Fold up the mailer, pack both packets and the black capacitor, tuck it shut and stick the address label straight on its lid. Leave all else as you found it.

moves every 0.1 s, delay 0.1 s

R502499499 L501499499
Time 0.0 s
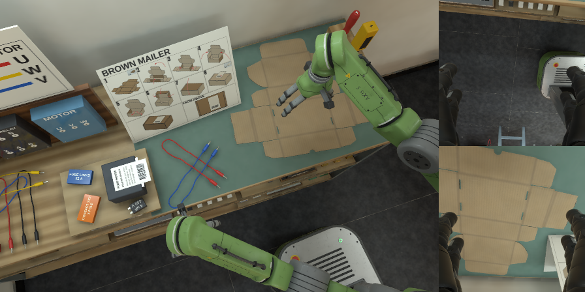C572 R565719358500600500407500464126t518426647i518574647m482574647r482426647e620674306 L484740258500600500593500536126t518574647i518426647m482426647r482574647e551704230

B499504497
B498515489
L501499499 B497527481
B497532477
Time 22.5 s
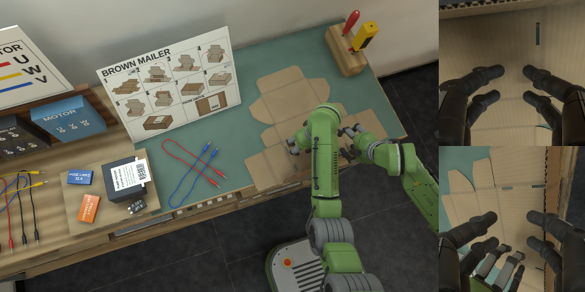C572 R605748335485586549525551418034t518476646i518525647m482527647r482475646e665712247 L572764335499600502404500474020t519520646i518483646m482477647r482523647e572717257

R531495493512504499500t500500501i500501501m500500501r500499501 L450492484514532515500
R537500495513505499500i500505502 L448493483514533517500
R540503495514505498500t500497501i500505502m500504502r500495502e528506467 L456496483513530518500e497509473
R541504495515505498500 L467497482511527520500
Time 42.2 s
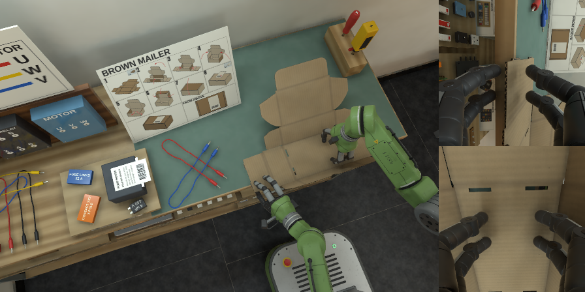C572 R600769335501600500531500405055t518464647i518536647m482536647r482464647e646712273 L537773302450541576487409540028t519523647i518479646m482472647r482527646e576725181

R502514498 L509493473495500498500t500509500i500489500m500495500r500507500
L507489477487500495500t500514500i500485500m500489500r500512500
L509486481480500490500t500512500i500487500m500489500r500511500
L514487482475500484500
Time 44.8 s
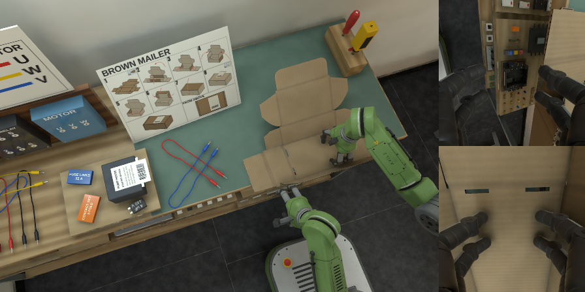C572 R600770335500600500531500405055t518464647i518536647m482536647r482464647e646713274 L557768289487591540472458586061t519539647i518461646m482462647r482538646e577722189

L500494527
L506495527r500503500
L512496524
L518495517r500504501
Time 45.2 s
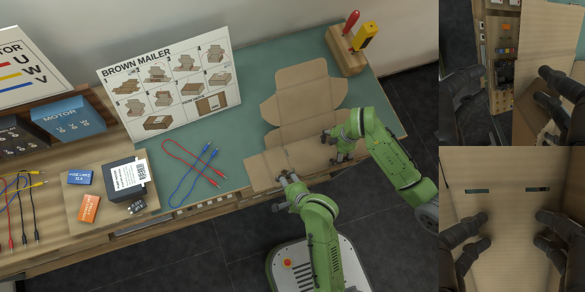C572 R600770335500600500531500405055t518464647i518536647m482536647r482464647e646713274 L557765300487591540472458586061t519539647i518461646m482462647r482537646e575724200

L523495509
Ri500500501 L525495502
Rr500499501 L526498496
L525501492
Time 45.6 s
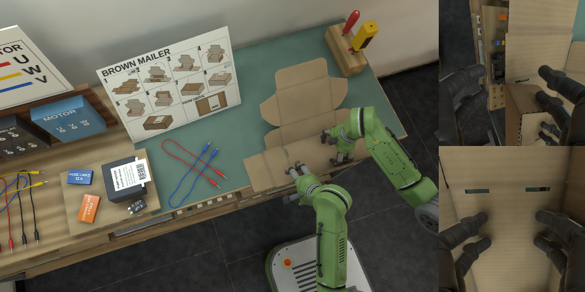C572 R600770335500600500531500405055t518464647i518536647m482536647r482464646e646713274 L565763304486590540472457586061t519539647i518461646m482462647r482540647e573725204

L524505489r500500499
L522509487r500499499
Rm500500501 L515505493
L504493507r500498500
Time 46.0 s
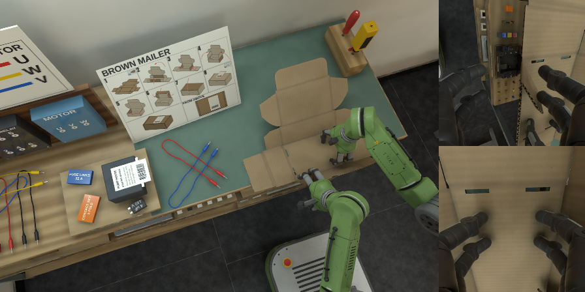C572 R600770335500600500531500405055t518464647i518536647m482536647r482464647e646713274 L575764299486590541472457586061t519539647i518461646m482462647r482541647e570724201

L496484520r500498500
L492481526r500497500
Rm500500501r500499500 L489483527
L487484527r500499500
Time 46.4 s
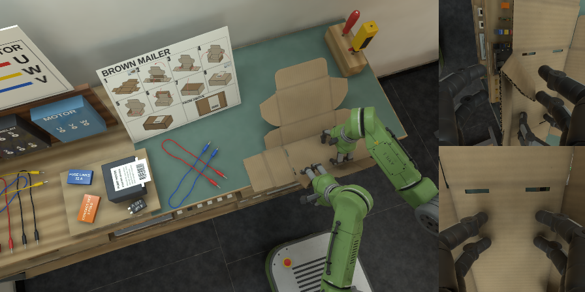C572 R600770335500600500531500405055t518464647i518536646m482536647r482464647e646713274 L576759305487590540472457586061t519539647i518461646m482462647r482540647e572724207

L482481520
L474472508
L464471505496500499500t500495500r500495500
Rm500500501 L457482516490499497500t500489500m500500499r500489500
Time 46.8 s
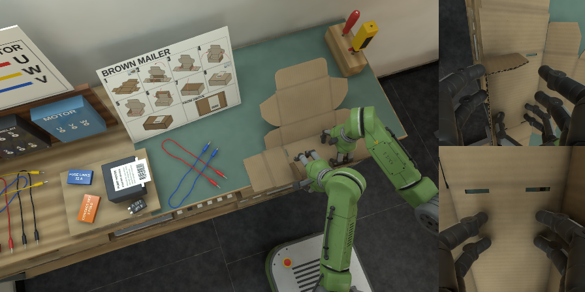C572 R600770335500600500531500405056t518464647i518536646m482536647r482464646e646713274 L568750312487591540472458586062t519539647i518461647m482460647r482539647e573723216

L451493531485499495500t500493499i500511499m500511499r500490499
Rm500501500 L447500541481500495500t500493498i500516498m500515498r500489498
L447503543480500494500t500497500i500502500m500503500r500498500
Rm500501501 L451506541482500495500i500501501m500502501
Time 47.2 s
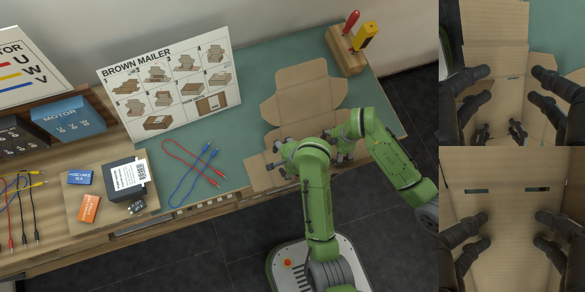C572 R600770335500600500531500405055t518464647i518536646m482536646r482464646e646713274 L549746322493597522470477592044t519529646i518469646m482469646r482528646e568715239

Rm500500501r500499501 L461515532486500496500t500493499i500511498m500511498r500489498
R502513497500500500500t500499500 L476529520492500498500t500482494i500529491m500529491r500473491
Rm500499501 L490540510496500499500t500501500i500500501m500500501r500501500
Rr500497502 L501544505t500509502m500490503r500512503
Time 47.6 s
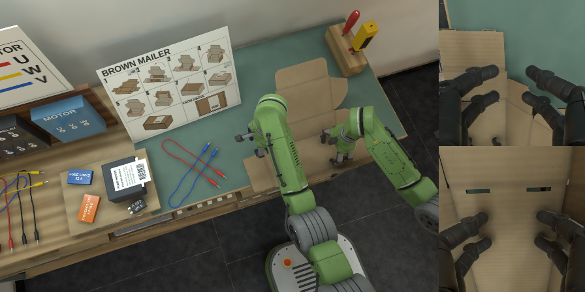C572 R600770335500600500531500405056t518465647i518537646m482537646r482465646e646713274 L533752335500600501469500595021t519519644i518482643m482482643r482516643e557703263

Rm500498501 L510537503
Ri500498502 L522526503t500504501
L524514503
Rr500497501 L515506501
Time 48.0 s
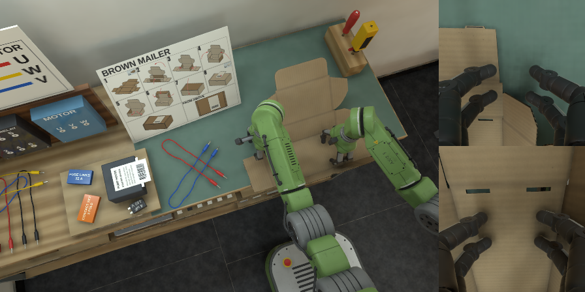C572 R600770335500600500531500405057t518464647i518537646m482537647r482465647e646713274 L536766336501600499469501595038t519528646i518473647m482473646r482527646e558708264

R502514497r500497501
hold
hold
Rr500496501
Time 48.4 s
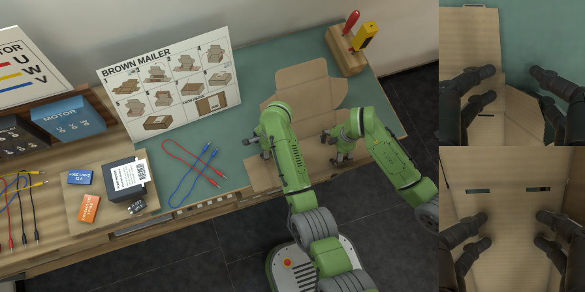C572 R600770335500600500531500405056t518464647i518537647m482536647r482465647e646713274 L540768337500600500469500595039t519528646i518473647m482473646r482528646e560709263

Ri500498501m500498500
hold
L500500500
Lr500501501
hold
L500501500
Rr500496501 L501500499r500499500
L504493494
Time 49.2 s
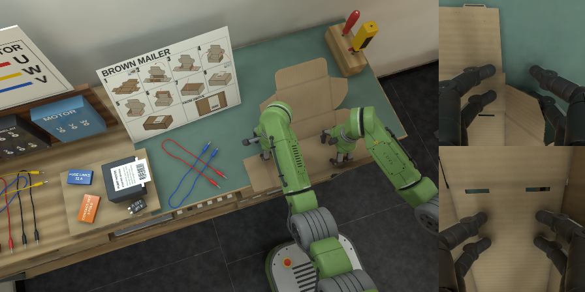C572 R600770335500600500531500405056t518464647i518536647m482536647r482464646e646713274 L540768336500600500469500595039t519528646i518473647m482472646r482529647e560709263

L507486487
L511483482r500498499
Rm500497501 L514484481
L517487483
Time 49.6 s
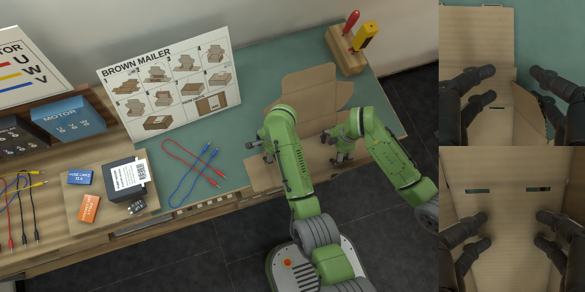C572 R600770335500600500531500405056t518464647i518536647m482536646r482464646e646713274 L543763332500600500469500595039t519528646i518473647m482472646r482529647e562710258

Ri500498501 L520489487
Ri500498501 L524492494r500497499
L526494502
Rr500496502 L524497511r500497499
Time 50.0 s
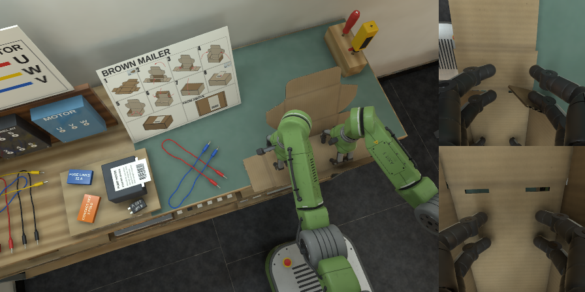C572 R600770335500600500531500405056t518464647i518536647m482536647r482464646e646713274 L551758326500600501469499595039t519528646i518473647m482472646r482529647e565711252

L522499517500500500500
L519504521
L516508523r500499500
L512513523
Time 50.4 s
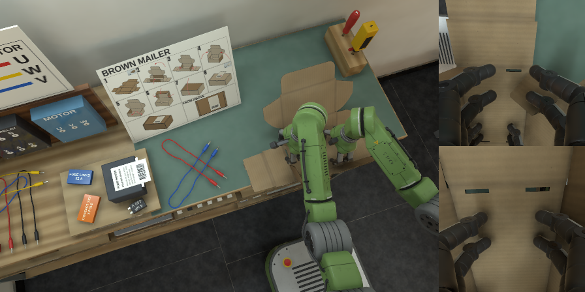C572 R600770335499600500531500405056t518464647i518536647m482536647r482464647e646713274 L560758332500600500469500595039t519528646i518473647m482472646r482526646e568710257

Rm500498500 L510515520t500502500i500497500m500497500r500503501
L510510503t500508500i500491500m500492500r500511501
L513503483m500492500r500513501
Rr500495501 L519506470r500511500
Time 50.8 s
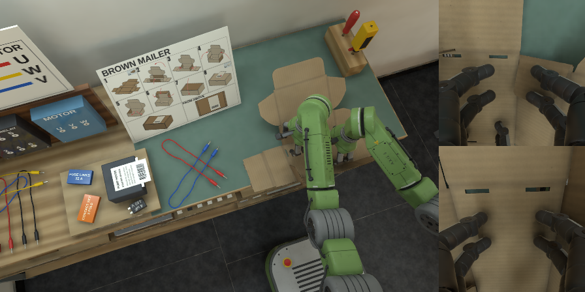C572 R600770335499600500531500405056t518464647i518536647m482536647r482465647e646713273 L565762339500600500469500595045t519531646i518470647m482470646r482529646e570709263

L523514468r500507500
L519520477
R502512498t500498500i500501501m500500501r500493501 L511520488r500501500
R504499502t500497500i500502502m500502501r500492501 L505519496r500497500
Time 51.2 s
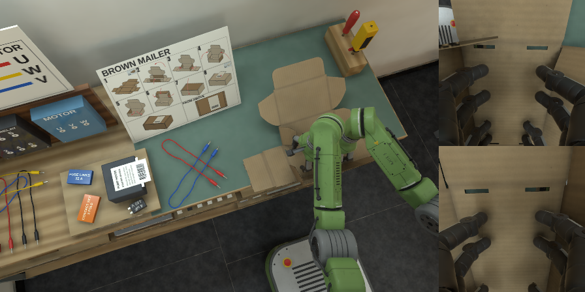C572 R600770335500600500531500405055t518464647i518535646m482535646r482463647e646713273 L574767327499600501469499595055t519536646i518464647m482464646r482540647e573716251

R508483506i500503502m500503501 L501518499
R521476510502501500500i500503500m500503500 L500515498r500497500
R537480511503502501500r500502499 Lm500501501
R553489511504502501500i500501499r500504499 Lt500495500i500508500m500508500r500493500
